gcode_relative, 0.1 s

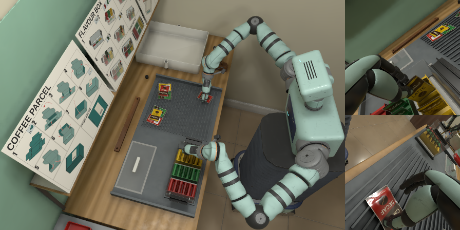R 499 -240 49, -2 -9 -100, 19 98 -9, 59, tips 13 4 105, 18 75 105, 4 75 105. L 581 154 141, 0 -21 -98, -99 16 -4, 0, tips 13 -31 104, 18 -43 105, 4 -44 105. Base. Camera 655 699 1343, 1 -52 -85, -100 -7 2

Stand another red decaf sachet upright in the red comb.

T1 G91 G1 X-0.2 Y-0.5 Z-2.3 A0.0 B0.0 C0.0 S58.4
T2 G91 G1 X0.3 Y0.7 Z-2.6 A-0.5 B-0.1 C0.2 S0.0
